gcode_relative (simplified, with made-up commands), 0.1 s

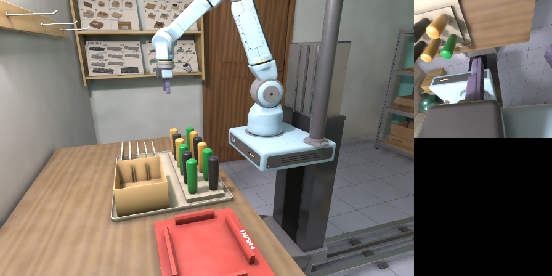R 449 -132 257, 0 0 -100, 0 -100 0, 72. Camera 611 951 427, -27 -90 -33, -96 30 -2

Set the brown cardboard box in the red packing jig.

G91 G1 X2.3 Y9.7 Z0.0 A0.0 B0.0 C1.2 S72.0
